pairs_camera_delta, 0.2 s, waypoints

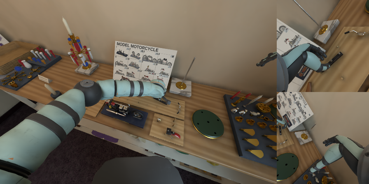R 442 -63 326, -1 63 78, -3 -78 63, 81, tips 13 -10 103, 18 89 104, 3 90 105. L 147 37 654, 0 62 78, -55 65 -52, 20, tips 13 -23 104, 20 -55 105, 5 -55 105. Base. Head -2 44. Camera 1363, 0 -62 -78

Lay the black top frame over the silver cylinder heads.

R: position x=+0 y=+0 z=+0 | L: position x=+0 y=+0 z=+0 rotation rx=-0.1 ry=+0.0 rz=+0.0 grip=+3 thumb thumb_x=+0 thumb_y=+1 thumb_z=+0 index index_x=+0 index_y=-2 index_z=+1 middle middle_x=+0 middle_y=-2 middle_z=+1 | base forward=+0 left=+0 turn_left=+0.0 | head pan=+0.1 tilt=+0.0
